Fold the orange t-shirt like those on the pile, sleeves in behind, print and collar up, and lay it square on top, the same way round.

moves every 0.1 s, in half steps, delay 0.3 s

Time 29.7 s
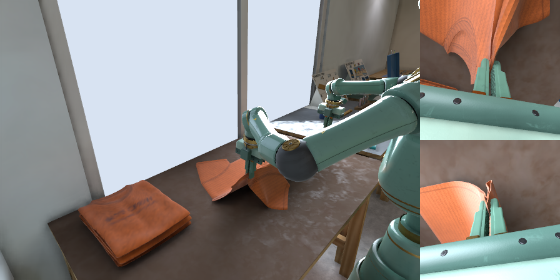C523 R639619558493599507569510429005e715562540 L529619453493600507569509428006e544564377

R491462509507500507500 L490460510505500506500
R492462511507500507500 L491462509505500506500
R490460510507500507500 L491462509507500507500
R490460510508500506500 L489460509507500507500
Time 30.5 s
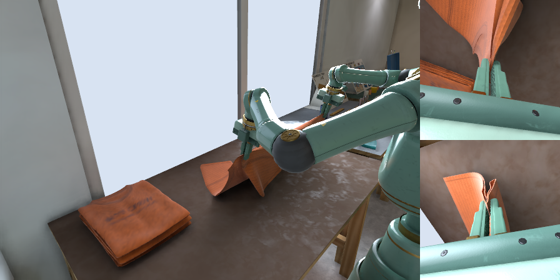C523 R635602563484597517568524430005e715557542 L525602457484597517568523430005e542558377

hold
hold
hold
R503500500
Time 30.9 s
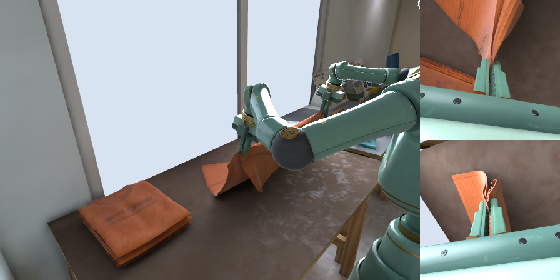C523 R634599563482597519567526430005e715556543 L524600458482597518568525431005e541557377

hold
R502498501
R502498501
hold
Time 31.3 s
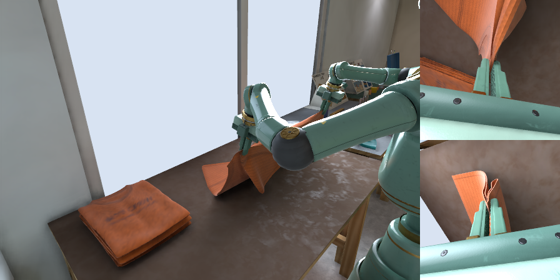C523 R634600563482597519567526430005e715556543 L524600458482597518568525431005e541558377

hold
hold
hold
hold
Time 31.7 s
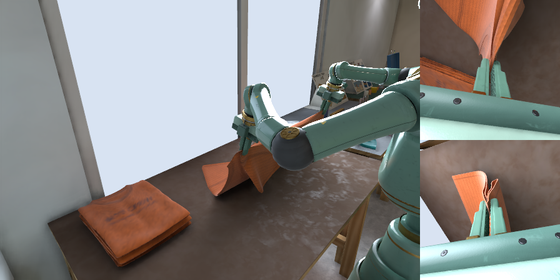C523 R634600564482597519567526430005e715556543 L524600458482597518568525431005e541558377

hold
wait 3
R512506487504500505500 L512506487505500503500
R523514475507500507500 L523512475507500507500
R529514469507500507500 L528514471509500509500
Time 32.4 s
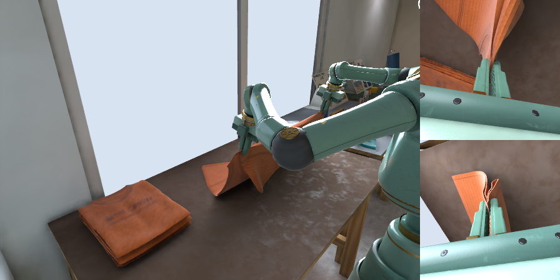C523 R634600564482597519567526430005e715556543 L524600458482597518568525431005e541558377

R528514471507500507500 L528516471507500507500
R526516474507500507500 L527516473507500507500
R526518474508500506500 L526516474507500507500
R527522473508500506500 L526522474506500505500
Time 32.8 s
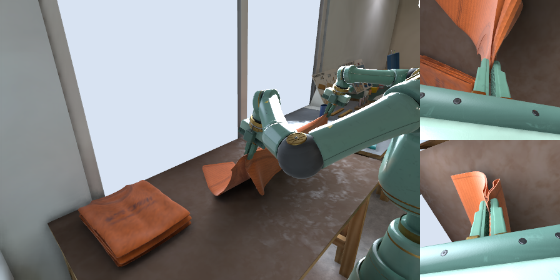C523 R639602559478595523565532432005e722556541 L529602453478595523566532432005e543558370

R526528474505500506500 L524528473506500505500
R525530476505498506500 L524532473505500506500
R525532476506498505500 L525532476505500506500
R525532476506500505500 L525532476505500506500
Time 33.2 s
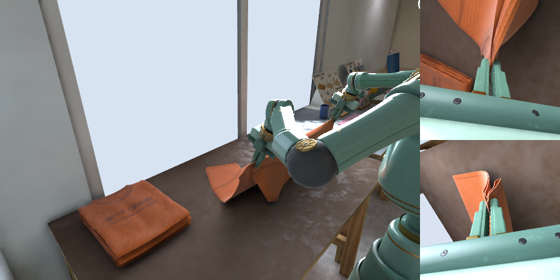C523 R644607553473592529564539434005e731556538 L534607448473592528565539434005e545558361

R524532473505500506500 L526532474506500505500
R526532474505500506500 L524532473506500505500
R525530476506500505500 L523530475505500506500
R525530476505500503500 L523530475504500505500
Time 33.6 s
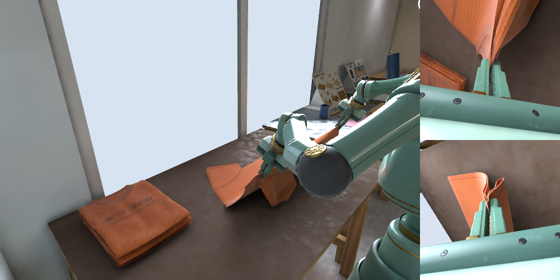C523 R650614548469589532562545436005e738556535 L539614442469590532563544436005e548558354

R523532475504500505500 L523532475504500505500
R525532476505500506500 L523532475505500506500
R524530478506500505500 L524528478506500505500
R515516486 L516516484
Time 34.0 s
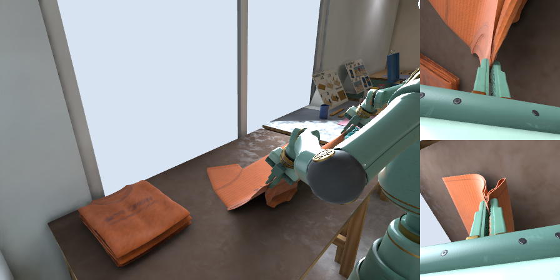C523 R655621542466587536560549437005e743556532 L545621437466587535561549438005e551558348

R506504495502500501500 L505506494
hold
R500500500
L500498500
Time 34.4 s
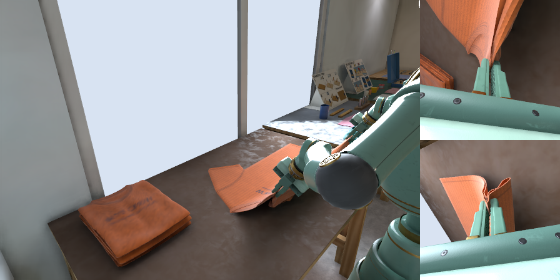C523 R659626538463585538559553439005e746556530 L549626433464585538560553439005e553558345

hold
hold
hold
hold
